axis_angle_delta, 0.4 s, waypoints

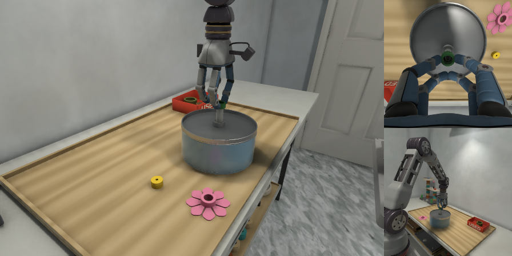R 776 140 167, 0 -1 -100, 0 100 -1, 22, tips 18 -19 146, 18 19 146, -18 6 142, -18 -6 142. Base. Camera 509 640 362, 50 -75 -44, -83 -56 1

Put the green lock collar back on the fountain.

position: -0.1 0.0 -3.2; rotation: 0.39 0.24 -0.89 1.1; gripper: 0.7; thumb: 0.0 1.3 -0.4; index: 0.0 -1.8 -0.7; middle: 0.0 -0.4 -0.2; ring: 0.0 0.4 -0.2
